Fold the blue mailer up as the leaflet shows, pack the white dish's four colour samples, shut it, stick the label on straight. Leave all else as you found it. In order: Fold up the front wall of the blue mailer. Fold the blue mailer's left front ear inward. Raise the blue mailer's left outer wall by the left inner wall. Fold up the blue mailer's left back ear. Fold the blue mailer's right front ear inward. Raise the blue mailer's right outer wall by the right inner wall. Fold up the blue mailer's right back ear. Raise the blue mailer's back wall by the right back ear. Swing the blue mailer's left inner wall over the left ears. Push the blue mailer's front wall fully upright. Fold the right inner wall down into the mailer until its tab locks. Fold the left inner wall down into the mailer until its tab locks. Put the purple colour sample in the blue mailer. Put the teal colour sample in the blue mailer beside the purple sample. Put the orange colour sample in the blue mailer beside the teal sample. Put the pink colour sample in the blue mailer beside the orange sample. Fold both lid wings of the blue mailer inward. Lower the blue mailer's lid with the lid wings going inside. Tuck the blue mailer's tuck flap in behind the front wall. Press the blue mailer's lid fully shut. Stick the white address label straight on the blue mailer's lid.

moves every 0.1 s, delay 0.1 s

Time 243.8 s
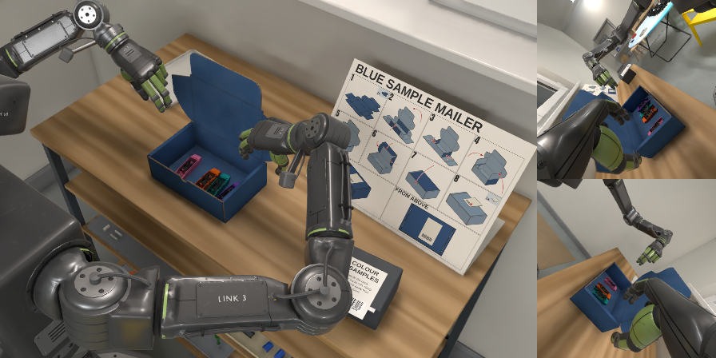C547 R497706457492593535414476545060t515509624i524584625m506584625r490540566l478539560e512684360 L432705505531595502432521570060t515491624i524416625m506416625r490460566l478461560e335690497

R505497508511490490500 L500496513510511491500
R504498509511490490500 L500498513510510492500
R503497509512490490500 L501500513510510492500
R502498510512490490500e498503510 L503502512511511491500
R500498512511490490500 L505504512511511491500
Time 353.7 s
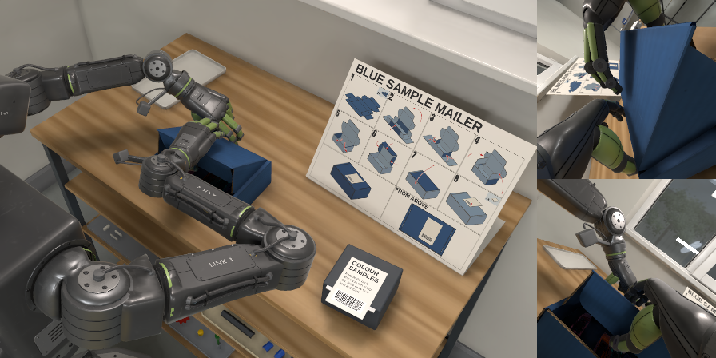C547 R461720479519585550531447579071t516503624i521588625m504589625r488588622l473589609e501697389 L469734506529594516418516556080t515501625i524406625m506406625r490459566l478461559e361694495

R495499498494500502500e506491493
R495498499493500502500t499503500
R496498499493500502500
R496498499493500502500t499504500
R496498499492500503500t500504500
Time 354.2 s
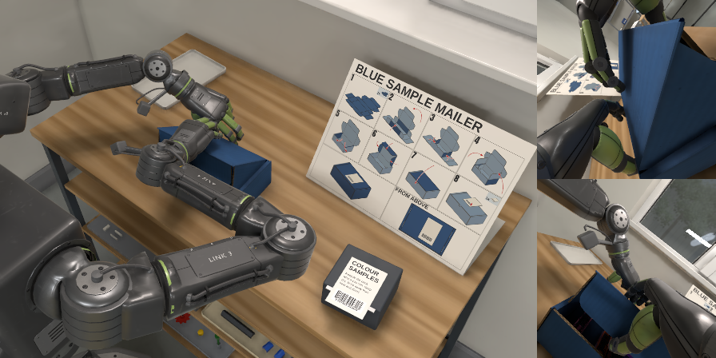C547 R460720478516590540533457584073t515501624i521589625m504589625r488589622l473589609e501692391 L468734507529594516418516556080t515501625i524406625m506406625r490459566l478461559e361694495

R495499499492500503500t500504500
R495499499493500502500t500504500
R496499500495500501500t500504500
R497500500
hold
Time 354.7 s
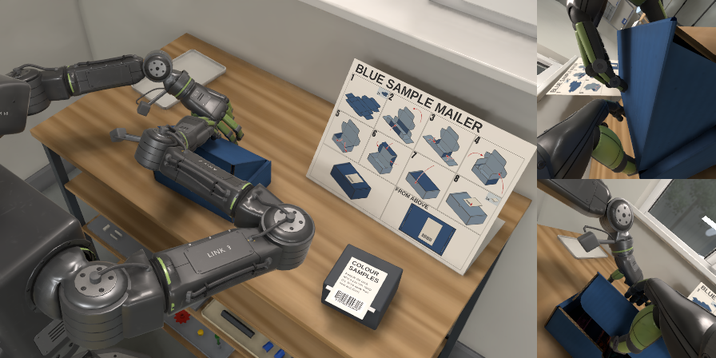C547 R458719477511595529534469589070t515504624i521590625m504589625r488589622l473589609e500689394 L468734506529594516418516556080t515501625i524406625m506406625r490459566l478461559e361694495

hold
R498504501497499501500
R499507501495499502500
R498508500496499502500i500499501
R497509499497500501500i500498501
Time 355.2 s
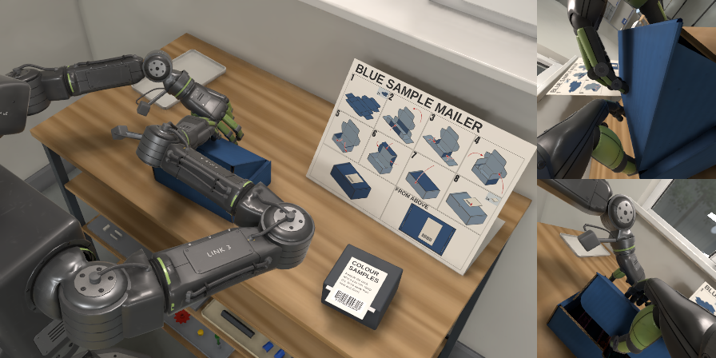C547 R458720477510596526534473590070t515504624i521590625m504589625r488589622l473590609e500688394 L468734506529594516418516556080t515501625i524406625m506406625r490459566l478461559e361694495

R496509497497500500500 Li500500501
R495508496496500500500
Ri500497500
hold
Rt499502501 Li500501499
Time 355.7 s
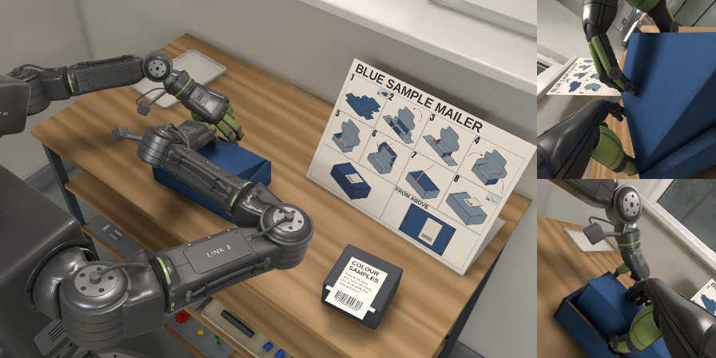C547 R458723476509597521534477591071t515504624i521591626m504590625r488589622l473590609e500689394 L468734506529594516418516556080t515501625i524405626m506406625r490459566l478461559e361694495

Ri500496500
Rt499496500i500502500m500505500r500506500l500507497
R497502497498500501500t499489500i500509500m500512500r500512500l499510496 Li500499500
R496502495497500501500t499488499i500511500r500510500l499510496
R496501494497500501500t500492499i500509500m500505500
R495500494496500501500t501498500e507496490
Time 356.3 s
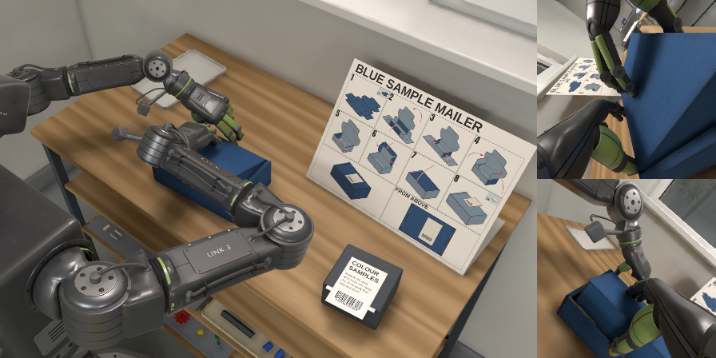C547 R457723474507598519535480592093t514493624i521601625m504601625r488600622l472599605e500689394 L468734506529594516418516556080t515501625i523406625m506406625r490459566l478461559e361694495

R495501494496500501500t501501500
R494503494496500501500i500499500
R493505493495500502500
R494506493495500502500m500498500
R494507494495500501500i500501499
